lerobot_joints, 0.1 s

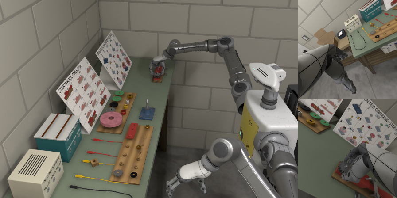R joints 65 109 -80 84 112 -41 -3, 521 -769 64, 1 1 -100, 98 -18 1, 40, tips 14 22 134, 26 79 135, 7 78 135, -11 47 61. L joints 18 89 21 138 89 -93 52, 461 400 202, 0 0 -100, -100 0 0, 104, tips 9 10 133, 25 -112 135, 7 -113 135, -11 -113 131. Torso joints 615. Base. Camera 610 1180 1083, -1 -85 -53, -100 2 0
{"right_j1.pos": 64.9, "right_j2.pos": 109.0, "right_j3.pos": -79.6, "right_j4.pos": 83.6, "right_j5.pos": 112.4, "right_j6.pos": -40.8, "right_j7.pos": -3.4, "right_grip.pos": 39, "right_thumb_x.pos": 13.9, "right_thumb_y.pos": 22.4, "right_thumb_z.pos": 134.0, "right_index_x.pos": 26.2, "right_index_y.pos": 79.3, "right_index_z.pos": 135.3, "right_middle_x.pos": 6.8, "right_middle_y.pos": 78.4, "right_middle_z.pos": 135.2, "right_ring_x.pos": -10.8, "right_ring_y.pos": 46.6, "right_ring_z.pos": 60.5, "left_j1.pos": 18.2, "left_j2.pos": 89.2, "left_j3.pos": 20.9, "left_j4.pos": 137.6, "left_j5.pos": 88.8, "left_j6.pos": -93.3, "left_j7.pos": 52.0, "left_grip.pos": 100, "left_thumb_x.pos": 8.8, "left_thumb_y.pos": 9.9, "left_thumb_z.pos": 133.1, "left_index_x.pos": 24.9, "left_index_y.pos": -112.5, "left_index_z.pos": 134.8, "left_middle_x.pos": 6.5, "left_middle_y.pos": -112.5, "left_middle_z.pos": 135.3, "left_ring_x.pos": -11.4, "left_ring_y.pos": -113.3, "left_ring_z.pos": 131.3, "t1.pos": 615.2, "forward.pos": 0.0, "left.pos": 0.0, "turn_left.pos": 0.0}

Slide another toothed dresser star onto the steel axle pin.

{"right_j1.pos": 64.9, "right_j2.pos": 109.1, "right_j3.pos": -79.6, "right_j4.pos": 83.6, "right_j5.pos": 112.3, "right_j6.pos": -40.9, "right_j7.pos": -3.4, "right_grip.pos": 25, "right_thumb_x.pos": 12.9, "right_thumb_y.pos": 32.4, "right_thumb_z.pos": 132.0, "right_index_x.pos": 25.4, "right_index_y.pos": 74.3, "right_index_z.pos": 134.1, "right_middle_x.pos": 6.6, "right_middle_y.pos": 73.9, "right_middle_z.pos": 134.0, "right_ring_x.pos": -10.8, "right_ring_y.pos": 46.7, "right_ring_z.pos": 60.5, "left_j1.pos": 18.1, "left_j2.pos": 89.1, "left_j3.pos": 20.9, "left_j4.pos": 137.6, "left_j5.pos": 88.7, "left_j6.pos": -93.3, "left_j7.pos": 51.9, "left_grip.pos": 100, "left_thumb_x.pos": 8.8, "left_thumb_y.pos": 9.9, "left_thumb_z.pos": 133.1, "left_index_x.pos": 24.9, "left_index_y.pos": -112.5, "left_index_z.pos": 134.8, "left_middle_x.pos": 6.5, "left_middle_y.pos": -112.5, "left_middle_z.pos": 135.3, "left_ring_x.pos": -11.4, "left_ring_y.pos": -113.3, "left_ring_z.pos": 131.3, "t1.pos": 615.3, "forward.pos": 0.0, "left.pos": 0.1, "turn_left.pos": 0.0}
